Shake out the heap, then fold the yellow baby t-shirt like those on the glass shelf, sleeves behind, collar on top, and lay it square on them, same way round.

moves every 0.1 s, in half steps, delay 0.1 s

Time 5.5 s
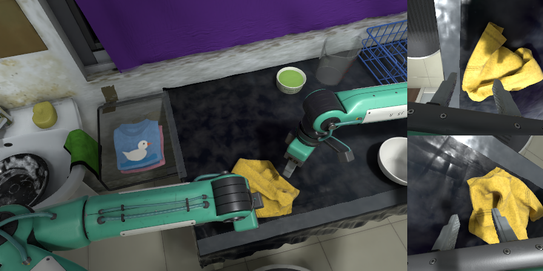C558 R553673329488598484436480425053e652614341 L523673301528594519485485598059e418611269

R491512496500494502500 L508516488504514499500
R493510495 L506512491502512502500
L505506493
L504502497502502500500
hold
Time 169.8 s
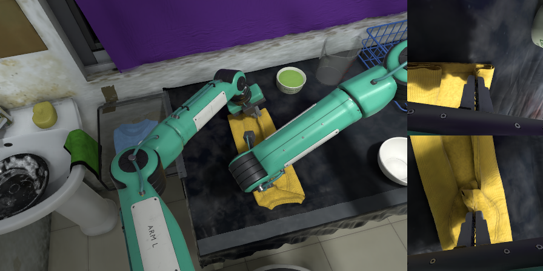C558 R539686332538585537587453516003e595598341 L537689387549587511584450519003e461626303

hold
hold
hold
hold
R502500500
L504496499
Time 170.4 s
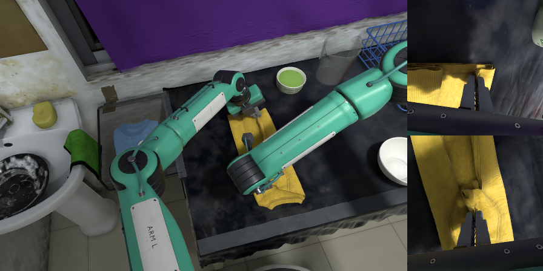C558 R539686332539584537587453516003e595598341 L538689387549587511584450519003e462626303

R502500500
hold
hold
R502498498500500500510 L500498498500500500510
R502496498500500500509 L500496498
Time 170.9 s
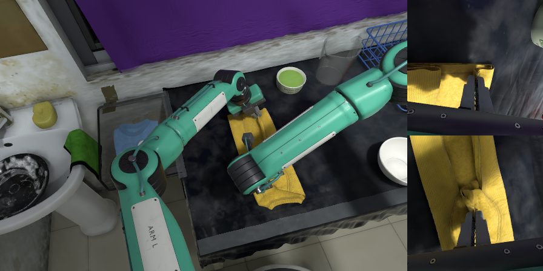C558 R540687332538584537587453516003e595598341 L538689387549587511584450519003e462626303

R500494498
R498494498500500500506 L499494496500500500507
R497494496 L497494496
R497494496 L495492497
R495492493 L495490497
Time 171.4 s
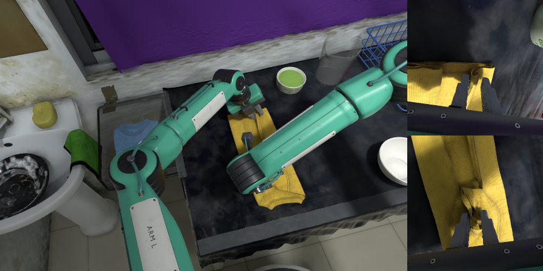C558 R539685332538585537587453516019e595597341 L537688387549587511584450520020e461626303

R490490492 L493486495
R484486491 L489480494
R482484491 L485476495502500500503
R484484491 L485474495
R488484492500500500503 L485476495500500500500
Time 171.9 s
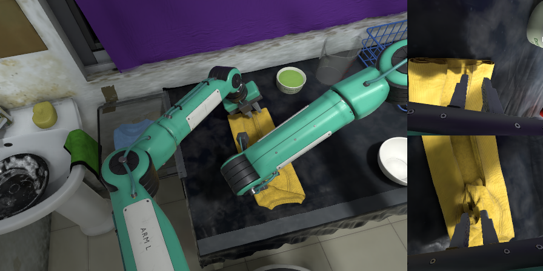C558 R535683330538585537587453516019e592596340 L534684386549586512584450519023e458624302

R497480496498498500500 L485480495498498500500e494486501
R502476502496494501500 L487482494496496501500
R507474505493490503500 L485484495496492501500
R509472506489488506500 L482486493494490501503
R512470508485484507500 L480486494490486502500
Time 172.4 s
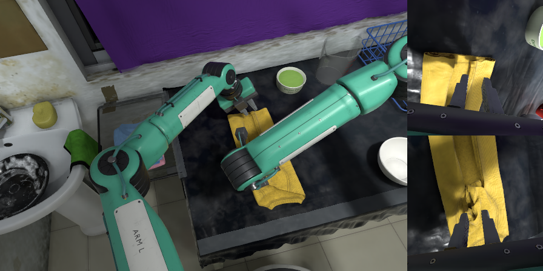C558 R535676330534587535587456524022e596592341 L529679385548587511583451525026e454620300

R512470510483480507503 L481486496488484500500
R512472512483478509500 L481486496486480501500
R512476512483478509505 L479486496486478503503
R513482514483480507500 L478486494484476503500
R515488515485480507500 L479488496484476503500
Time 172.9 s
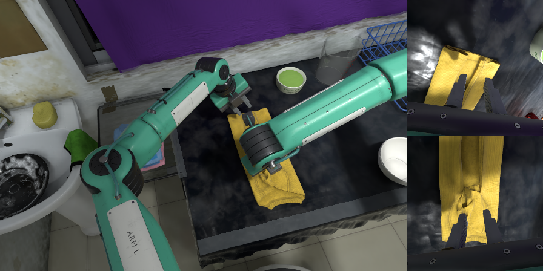C558 R538670333523594527583467544027e608590343 L524676384545589509578456544029e452618300

R516494517487480507500 L481488496484474503500e500484502
R516498521487478507500 L483490497484472503500e503482504
R519500527487478507500 L483490497484472503500
R522498532489478506504 L483490497484474503504
R526498538489476504500 L485492497484474503500
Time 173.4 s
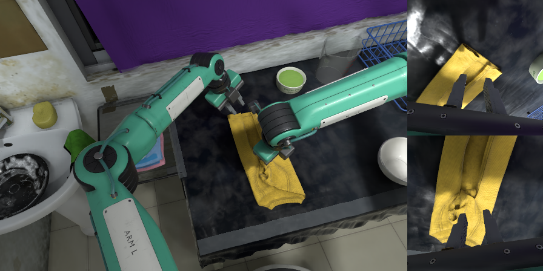C558 R543669341512598518573479565031e625592344 L519673384541591506563467570033e451613299

R526498542487474505500e553508498 L487494496486476503500
R525498544487474507500e548508497 L491496498489476504500
R523498546489474506503 L494496499489478504500
R522500549489474506500 L496496499489478504500
R520500549489474506500 L494500499491478506503
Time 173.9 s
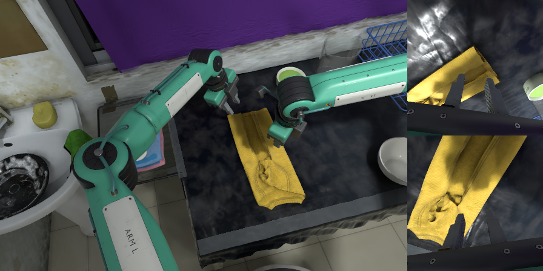C558 R549669353504600508555491583034e637595343 L516673384538593503547478585033e451610300

R517498548491474506500 L494502501491478506500
R511498547491474506503 L496502501489478506500
R504498544491474506500 L496504501489476506500
R500500541493474507500 L496504501489474506500
R493502540495476507500e500512500 L496506501489474506500e518494509
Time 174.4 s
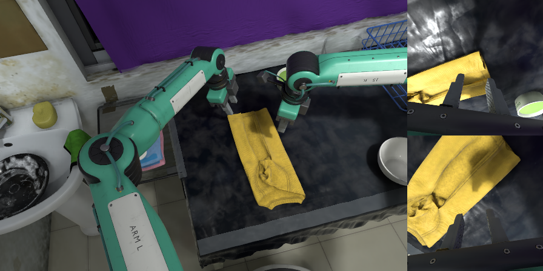C558 R552669366497600499534502594037e642599343 L515674384532595502528489595036e454609301

R489504539496476509500e487520505 L496506501489474506503
R487508541496474509500e483526505 L496506501489474506500
R488512543496472511503e481530506 L496506501489474506500
R486518545496472511500e480530504 L498510500491474506500
R487518547496472513500 L496506501491476506500
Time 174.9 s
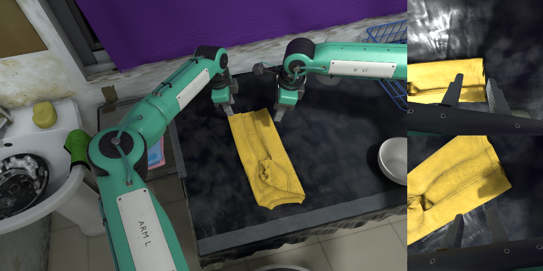C558 R548672378489599493510508599040e638604344 L514676385527596499504500600039e458607303

R488520543498474511500 L496508499491478504500
R487520541498474511500 L498506500491478504503
R487518539498476511500 L500506500491480504500
R490518534500480510503 L498504500493484505500
R493514528500482508500 L498502498494486503500
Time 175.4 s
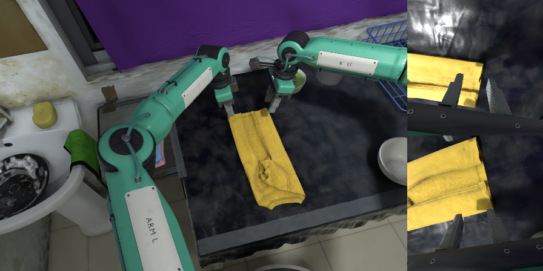C558 R545678390482598487486510599043e632612345 L513679386523597495485508599042e462608305

R494510522499486506500 L500500498494488503500
R494504513 L500500498
R499502504500498500500 L500500498
hold
hold
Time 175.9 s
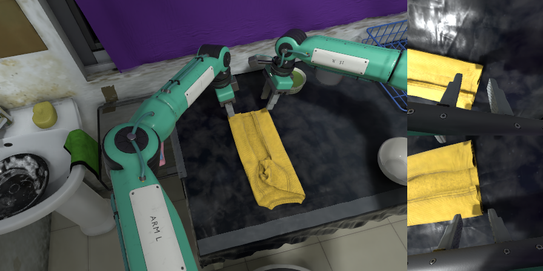C558 R544680393480597485479511597043e629614345 L513679386522597494480511597042e463608306

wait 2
R499506496 L502506498
R497516496 L504516499
R495526497 L508526500
R495530497 L509530502
R495532497 L508532500
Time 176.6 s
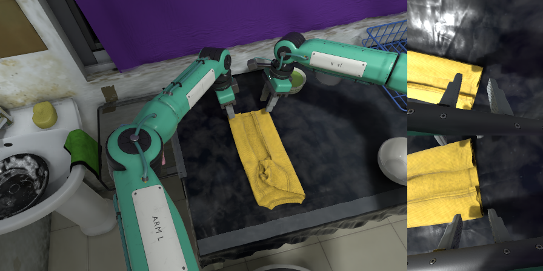C558 R544684393480597485480511597043e628617345 L514684387522597494480511597042e465612306

R497532496 L508532500e524520508
R497526496 L506526501
R497520496 L506520499
R497510496 L504512497
hold
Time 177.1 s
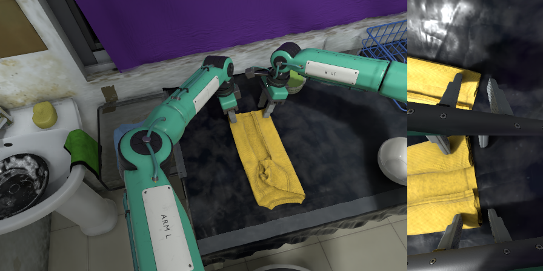C558 R543691393480597485480511597043e626620345 L516691387522597494480511597042e467615307

R500502498
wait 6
L498500498
hold
R499502496500500500493 L500500498500498500493
L499500496
R499502494500500500493 L501500494500500500494
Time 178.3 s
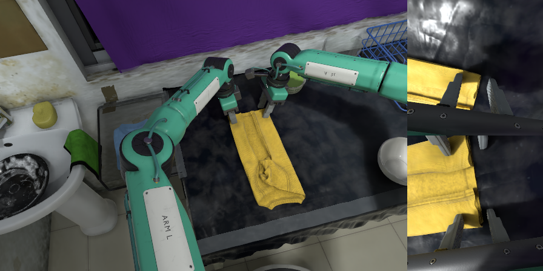C558 R543691393480597486480510597035e626620345 L516691387523597494479511597035e467615307

R501502494
R501502494498500500492 L501500494500500500491
R500502492
R501502494500500500493 L501500494500500500493
R501502494 L501502494
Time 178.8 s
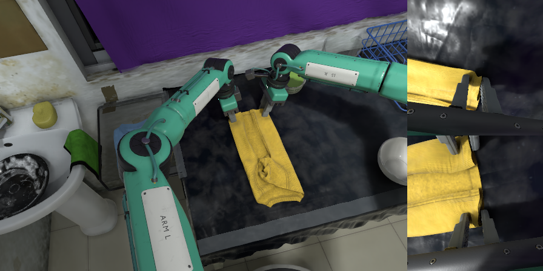C558 R543692392480597485480511597021e627620345 L516692387522597494479510597020e467615307

R501504496500500500495 L501502494500500500495
R501504494
R503504493500500500495 L499504496500500500495
L501504494
R501506496
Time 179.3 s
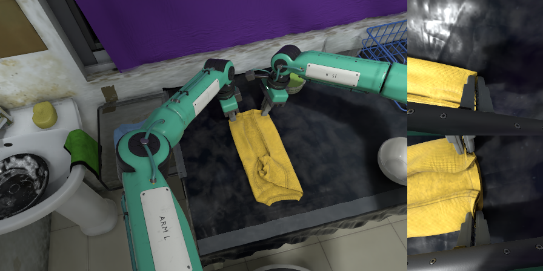C558 R543692391480597485480510597004e628620344 L516692386522597494479510597003e466615307

R501506496
L499504496
hold
hold
R503490493504500501500 L501490494504500501500
R504476487508498500500 L502474489508500500500
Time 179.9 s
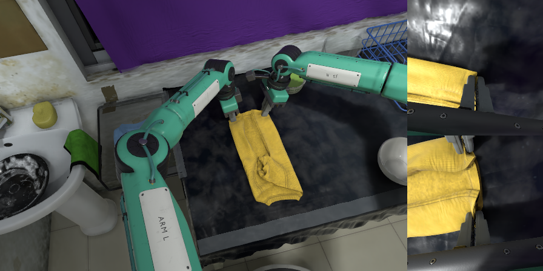C558 R543691390480597486480509597004e629620344 L517691385522597495479509597003e465614306

R503458485511500502500 L503456483511500502500
R503446481511500502500 L503446481513500502500e469460490
R503444481513500504500 L504446481513500502500e473458489
R504452481513500502500 L503452481511500502500e475464486
R504458479511500502500 L502460479511500502500e477470488
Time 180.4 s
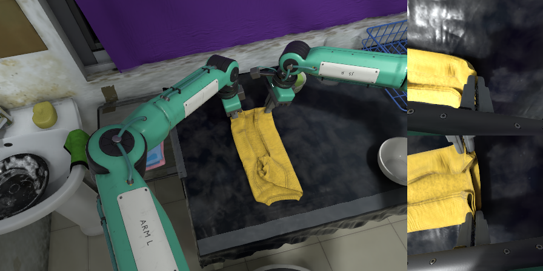C558 R544680387478597496479499598004e636614344 L518680381520598505479500598003e457606303

R506466477509500502500 L504466477509500502500
R505468475509500502500 L505468475508500500500
R507472472506500501500 L507472472508500500500
R507472470506500501500 L504474469506500501500
R506474468506500501500 L504474467507500503500
